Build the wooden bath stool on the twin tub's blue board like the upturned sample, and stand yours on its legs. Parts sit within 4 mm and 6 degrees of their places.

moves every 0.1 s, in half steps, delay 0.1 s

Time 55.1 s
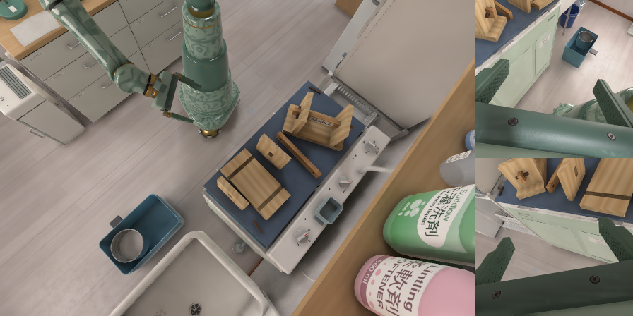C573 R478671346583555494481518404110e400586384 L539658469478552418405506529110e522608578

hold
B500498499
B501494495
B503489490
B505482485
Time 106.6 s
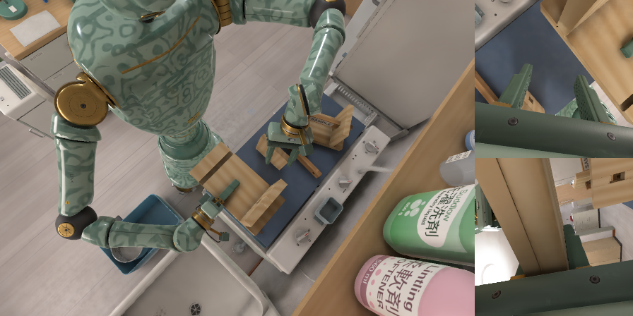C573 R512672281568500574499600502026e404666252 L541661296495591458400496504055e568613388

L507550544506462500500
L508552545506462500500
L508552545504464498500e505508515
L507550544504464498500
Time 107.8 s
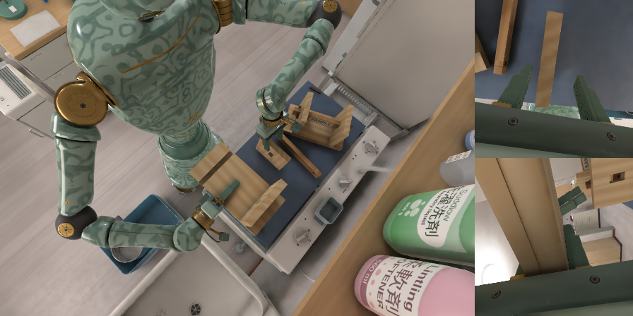C573 R512672281568500574499600501026e404666252 L546692323523594475427500431055e571624396

hold
hold
L504518498
L510538495
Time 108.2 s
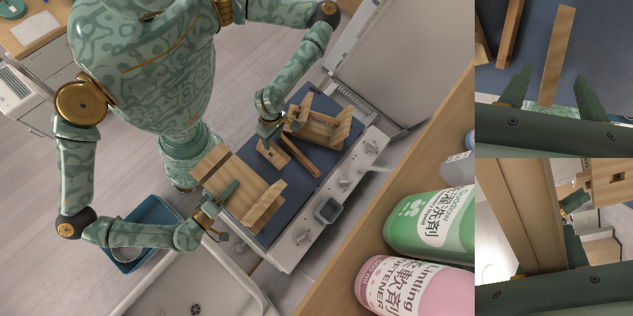C573 R512672281568500574499600501026e404666252 L546694324525594477431500427055e571624396

L511550494
L511550494
L507548495499500499500
L506546497
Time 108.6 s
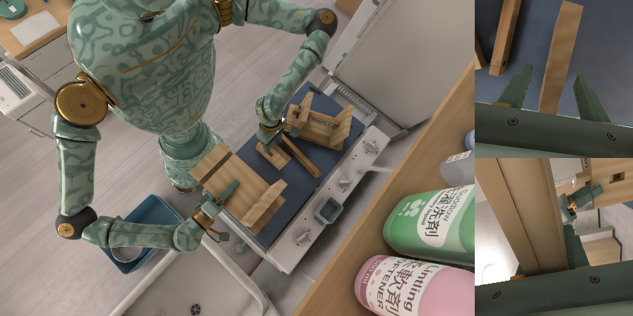C573 R512672281568500574499600501026e404666252 L549704323525594477431500427055e571630394

L504542496
L504534496
L503518497
hold
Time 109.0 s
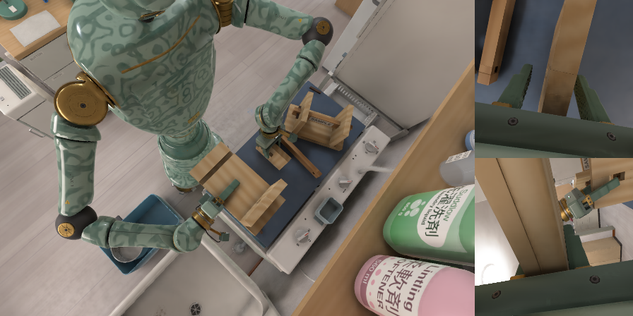C573 R512672281568500574499600501026e404666252 L550713322525594477431501427055e571636393

hold
L499498501500500500460
L500500503500500500460
L499500501500500500460
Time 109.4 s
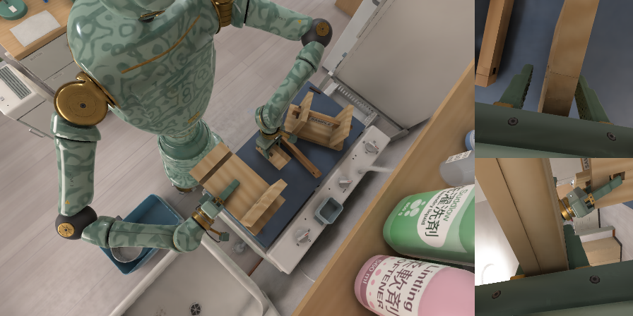C573 R512672281568500574499600501026e404666252 L550714321525594477431500427037e571637393

L499498501500500500477
hold
hold
L499472501e501476499
L496446502500504500500
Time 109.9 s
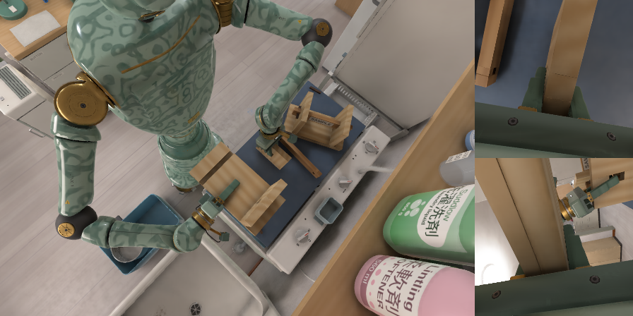C573 R512672281568500574499600502026e404666252 L550714322525594477431500427022e571637393

L489430503500516500500
L482428505500528500500
L478434507500534500500
L476442508500536500500
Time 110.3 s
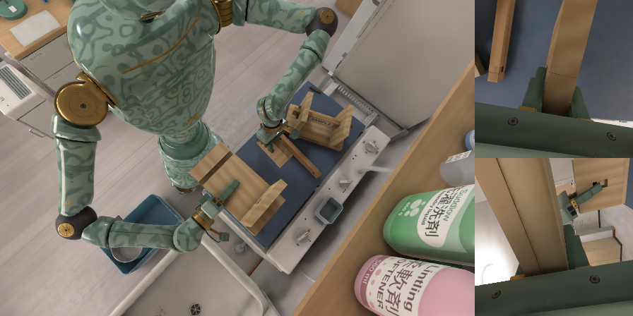C573 R512672281568500574499600502026e404666252 L548701322522594474424500435022e572628396

L476448508500536500500
L475448507500536500500
L475448507501536501500
L476448508501536501500
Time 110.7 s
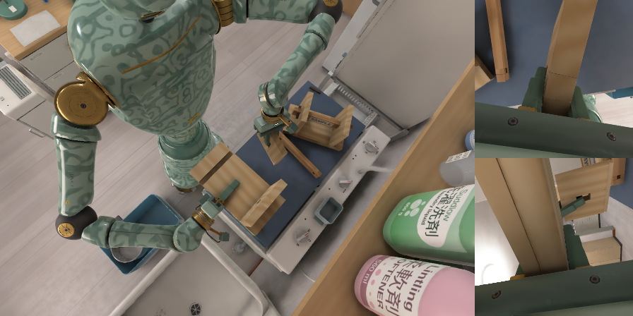C573 R512672281568500574499600502026e404666252 L543690324515594470409501458022e572621400

L476446508499536501500
L476448508499536501500
L474448508500538500500
L475446510500538500500
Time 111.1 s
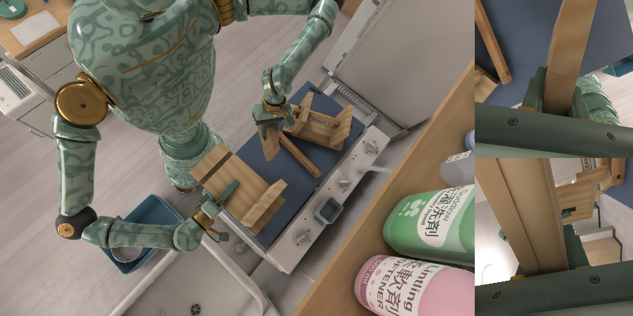C573 R512672281568500574499600502026e404666252 L538679325506594467401500483022e572616405

L475448510501536501500e495470517
L475448510501536501500
L475446510499536501500
L475446510499536501500
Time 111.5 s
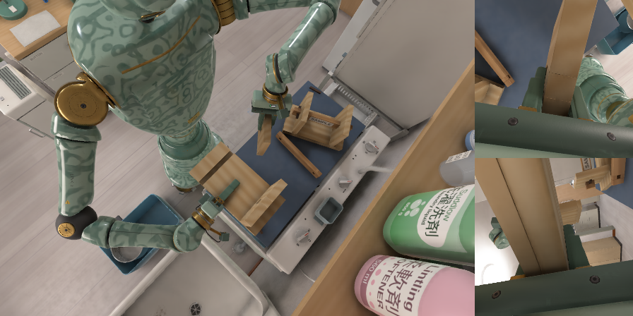C573 R512672281568500574499600502026e404666252 L533668327497594467401500510022e570610408

L477448511500536500500
L474450508501536501500
L467454497501534501500
L461460486500530500500
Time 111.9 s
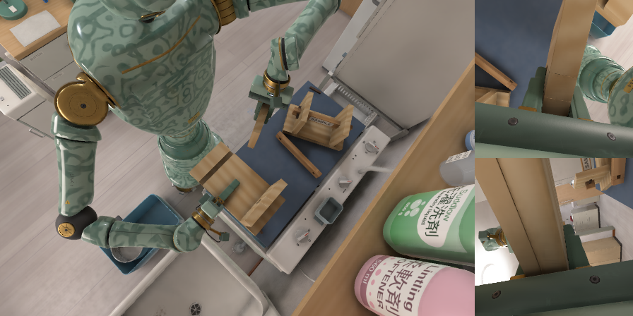C573 R512672281568500574499600501026e404666252 L528658329488594470407499536022e569606410

L460478475500520500500
L466494469499510501500
L479502478
hold
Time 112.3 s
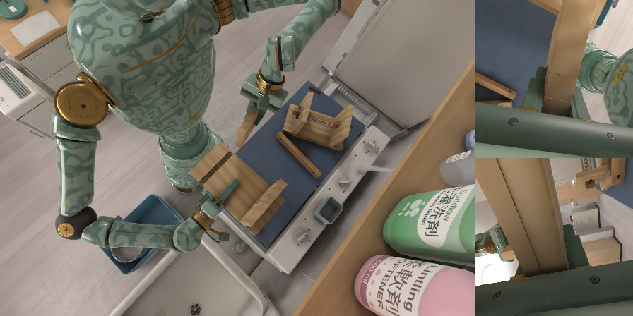C573 R512672281568500574499600501026e404666252 L520653324483595473414499550022e568603401

hold
hold
hold
hold
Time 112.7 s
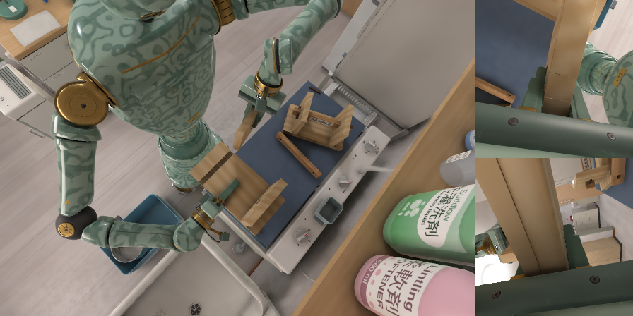C573 R512672281568500574499600501026e404666252 L520653323482594472414499550022e568603400

L496500499500498497500
L493500496
L490500493498500496500
L490500493
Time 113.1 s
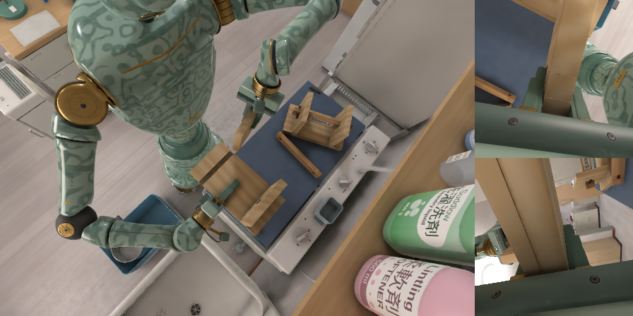C573 R512672281568500574499600501026e404666252 L519653323484595472413500550022e567603399

L490500493
L491500495
L491500498
L493500502
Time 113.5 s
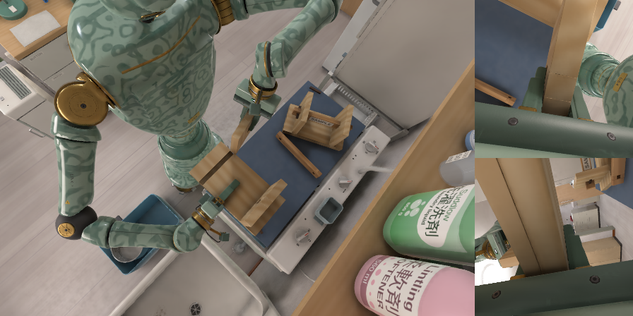C573 R512672281568500574499600501026e404666252 L517654321485595471413501550022e567602397

L494500503
hold
L500500500500508500500
L504500496500514500500
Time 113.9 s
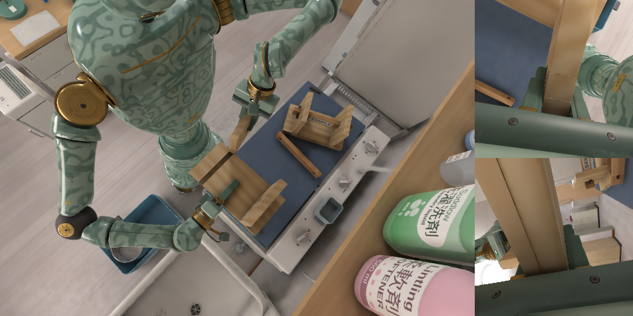C573 R512673281567500574499600501026e404666252 L516654321485595471414501550022e567602396

L507500495500518500500
L508500494500520500500
L507500493500520500500
L504498493500518500500
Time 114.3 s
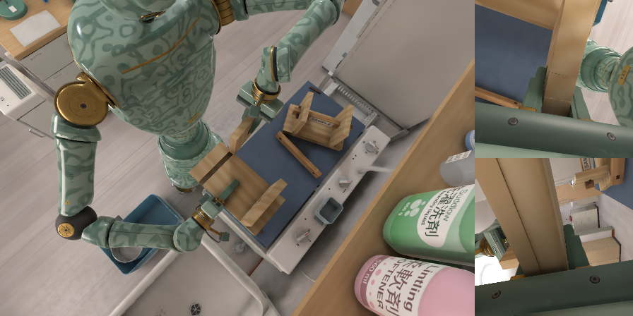C573 R512673281567500574499600501026e404666252 L518654320480594474421501562022e567604396

L500498492501510501500
L495498490
L495498493501500501500
hold
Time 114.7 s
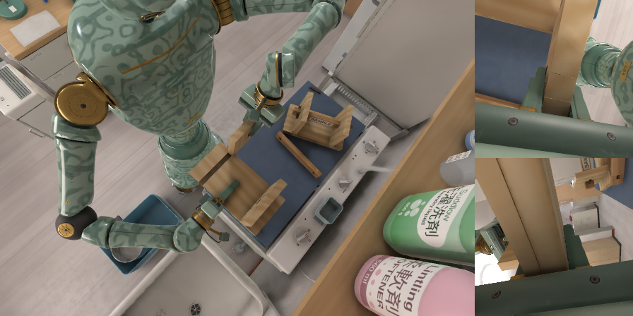C573 R512673281567500574499600501026e404666252 L518654317478595476425500566022e567604394

hold
hold
L482500484e492492479
L467500465e485490457
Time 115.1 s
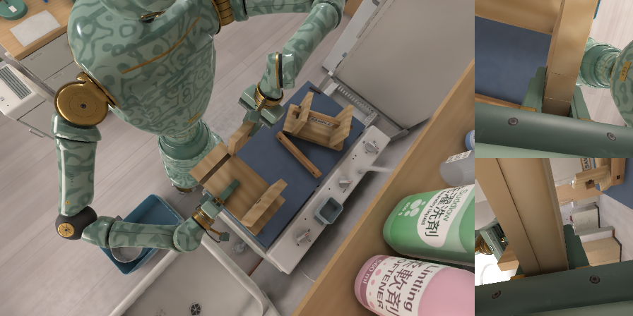C573 R512672281568500574499600501026e404666252 L518654317478594476425499566022e567604393

L458500454e479492443
L455500451500500500500e476494440
L455500451
L456498453
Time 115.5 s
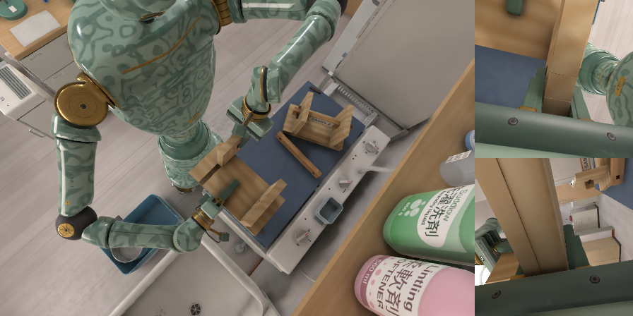C573 R512673281567500574499600501026e404666252 L509654307478595476425499566022e562603382

L455500454
L455500454500500500500
L458500457
L466500464
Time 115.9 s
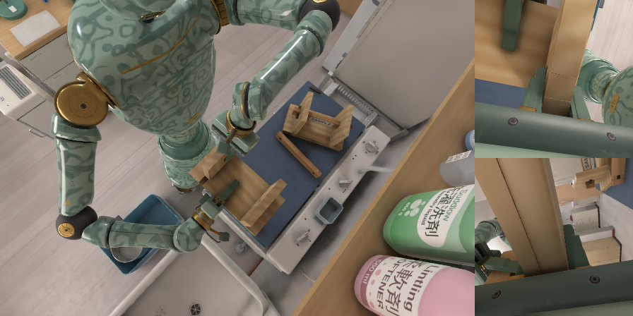C573 R512673281567500574499600501026e404666252 L500654297477594476425499567022e556602370

L478500480
hold
hold
hold
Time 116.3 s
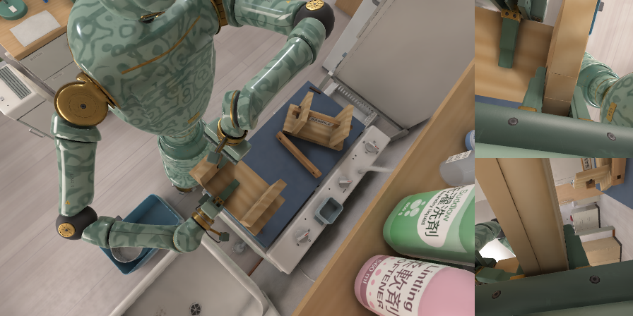C573 R512673281567499574499600501026e404666252 L496654293478594476425499566022e552602365

hold
hold
hold
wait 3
L499500501501500501528
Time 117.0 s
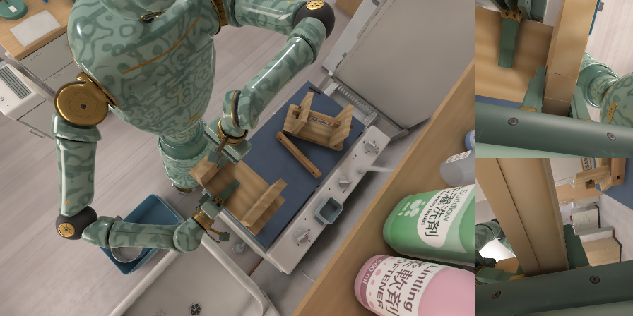C573 R512673281567500574499600501026e404666252 L496654293477594476425499567022e552602365

hold
L500500500500500500500
hold
hold
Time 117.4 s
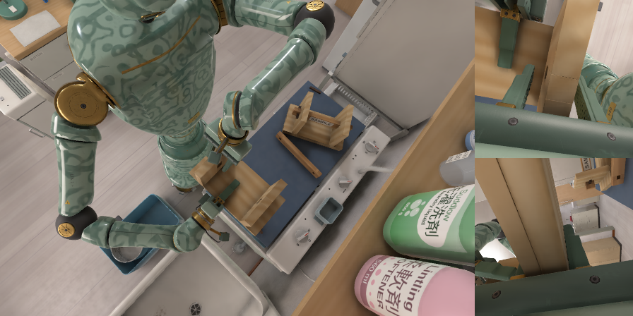C573 R512672281568500574499600501026e404666252 L497655293477594477425498567050e552602365

hold
hold
hold
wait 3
L511478515
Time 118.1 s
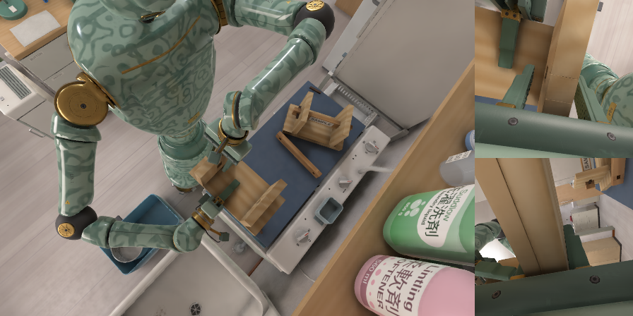C573 R512673281568500574499600501026e404666252 L497655293477594476425498567050e552602365

L523454529
R500496503 L533432541
L542426546500498500482
L560432544500492500500
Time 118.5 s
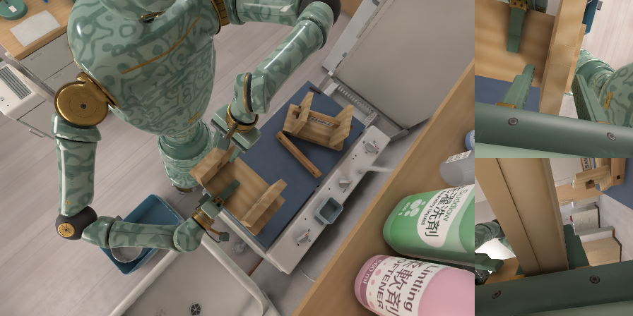C573 R513673281568500574499600501026e404666252 L502644299477594476425499566049e554598371

R500496500500502500500 L578450538499484499500
R505496491500510500500 L594472528497474500500
R509496481501518499500 L603490520496468499500
R510496474500522497500 L609502517496464499500
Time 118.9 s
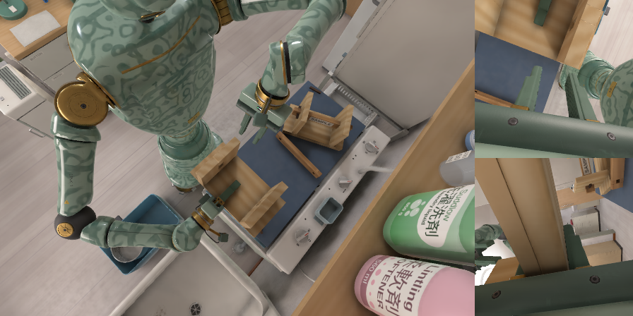C573 R513673280571500570498600501026e404666252 L519636306480594471417500555032e560595385

R511496472499524499500 L606510517496462499500
R513498471500524500500 L599522516496462499500
R513496471501526499500 L590534514496464499500
R510496471500526497500 L580550513497464497500
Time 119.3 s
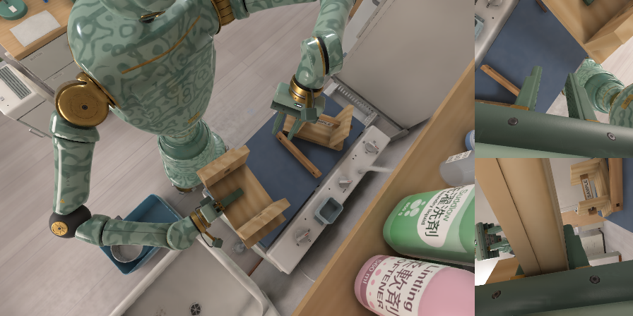C573 R516673274583500556499600502026e400666253 L541639309490593464405501531032e565598397

R510496471499524499500 L573562512497462497500
R511496470499524499500 L566576511494462497500
R513496471499524499500 L559586510494464497500
R510496471500524500500 L553590510496464499500e512536519
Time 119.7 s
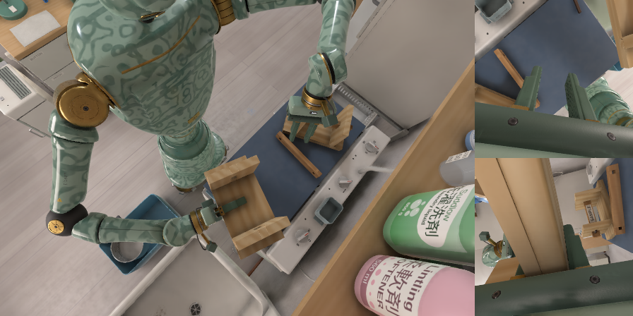C573 R519673267592500540499600501026e397667254 L557653310501591459400503504032e569606403

R510496471499524499500 L550592510496464499500
R508496470500526497500 L549594512496464499500
R510498471500526497500 L552594511494464497500
R510496471499524499500 L552594511494464497500
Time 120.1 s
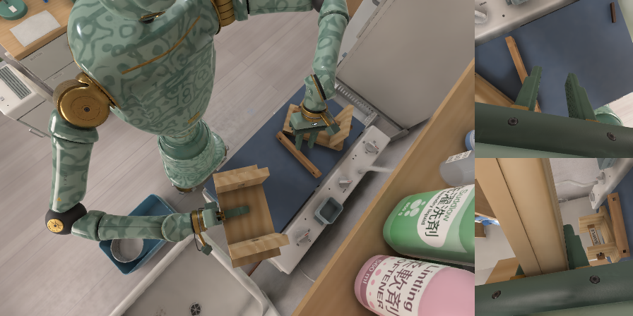C573 R521673260598500521500600501026e395669255 L567673312512590458402503478032e571614406

R510496471500524500500 L552594511494464497500
R508496470500526500500 L552594511496464499500
R507496471499524499500 L552592511496464499500
R508496470499524499500 L552592511494464497500
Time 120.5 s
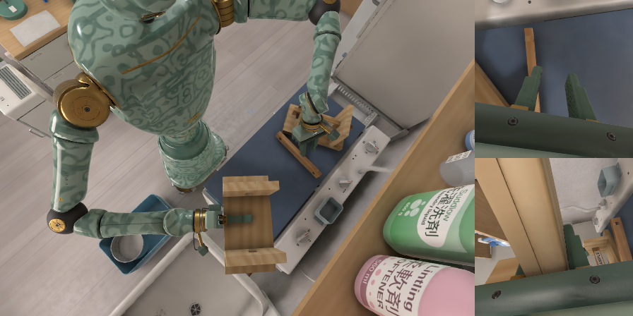C573 R523673253600500502500600501026e396669255 L579693314523589460412502453032e573625406

R508496470499524499500 L549586512494468497500
R508496473499524499500 L537568509496474499500
R507496471499524499500 L527550508497480497500
R506496473499522499500 L514524505499488499500
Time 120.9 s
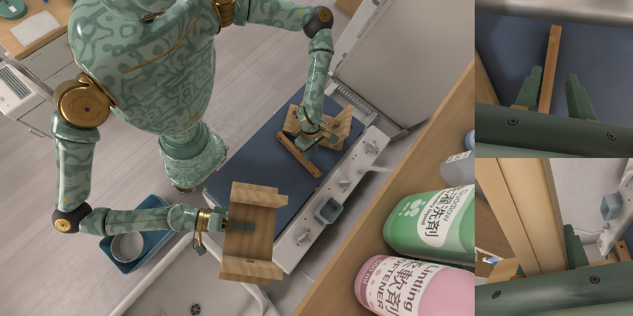C573 R525673247599500484500600501026e398671256 L588710316532587463424500435032e573636405

R505494480499518499500 L504508501
R502494489499512499500
hold
hold
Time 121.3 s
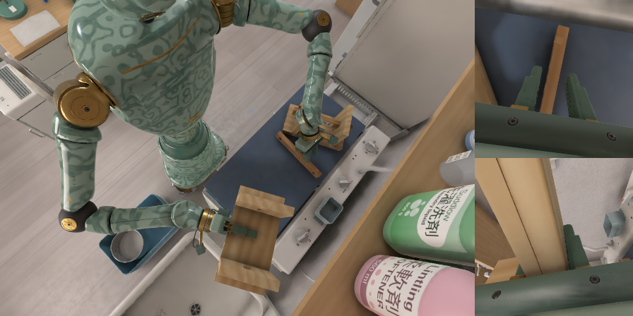C573 R526673243596500473500600500026e401673256 L589712316533587464426500433032e572638404

hold
hold
hold
R500494503
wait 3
L503516494e498504487
L507536490
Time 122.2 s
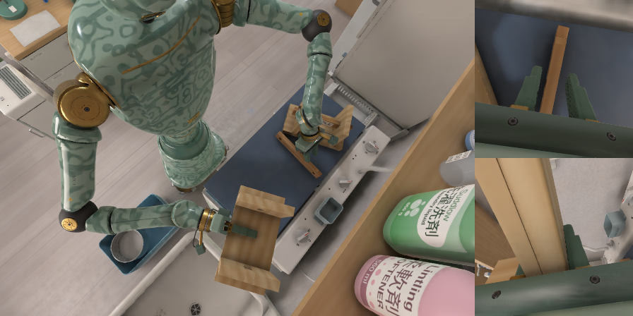C573 R526673243596500473500600500026e401673256 L589712316533587464426500433032e572638404

R499496501 L508548488
L508548488
L507542490499500499500
L504536496
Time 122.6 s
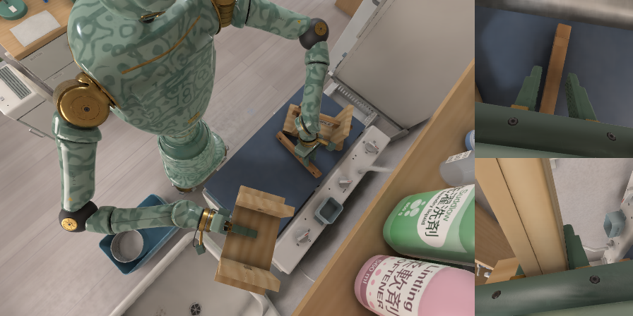C573 R526673243596500473500600500026e401673256 L591721313533587464426500433032e571643399

L501520499
hold
hold
L499498501500500500468
